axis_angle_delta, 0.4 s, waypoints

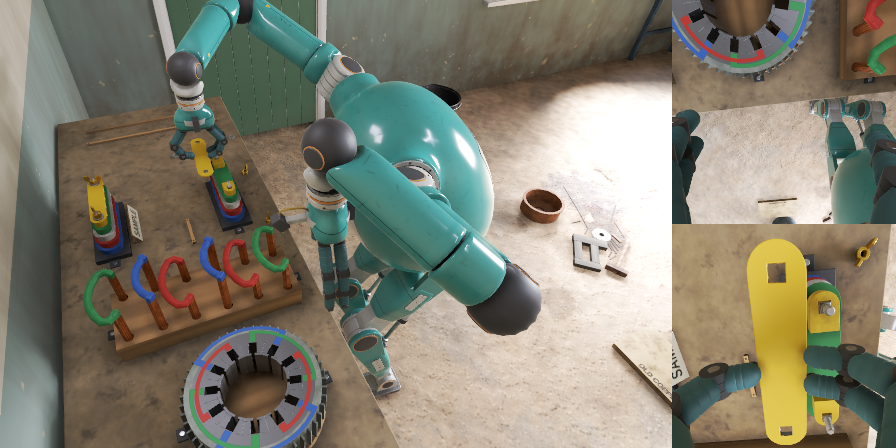R 466 -160 147, 1 0 -100, -99 -11 -1, 30, tips 0 -25 129, 12 22 130, -12 22 130. L 269 357 271, 0 0 -100, 0 -100 0, 126, tips 0 75 145, 12 -74 147, -12 -74 147. Base. Camera 391 832 846, -20 -69 -70, -97 25 3

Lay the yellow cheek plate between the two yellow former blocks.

right position: -1.0 1.8 -0.4; rotation: 0.07 0.09 0.99 3.2; gripper: 1.5; thumb: 0.0 0.5 -0.2; index: 0.0 -0.4 -0.1; middle: 0.0 -0.4 -0.1
left position: 0.0 0.0 0.0
